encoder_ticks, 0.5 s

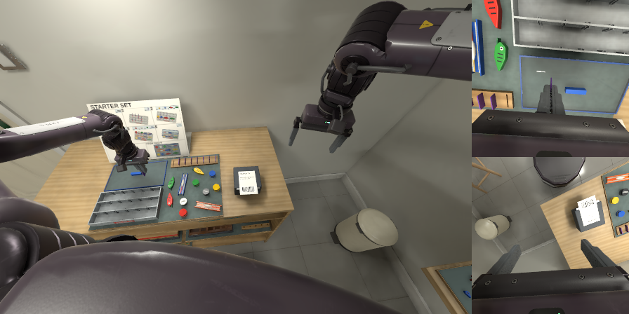R joints 128 27 -119 98 -76 32 156, 496 -127 1188, 0 0 -100, 0 100 0, 110. L joints 93 76 -122 81 -61 5 116, 418 525 925, 0 0 -100, -34 94 0, 1. Torso joints 850. Base. Camera 129 20 1553, 59 14 -80, 23 -97 0
3503,2352,695,3159,1189,2407,3827,110,3111,2912,658,2973,1351,2103,3369,1,850,0,0,2048

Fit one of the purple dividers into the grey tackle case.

3502,2352,694,3156,1189,2407,3825,110,3097,3104,671,2990,1351,2084,3194,0,850,0,0,2048
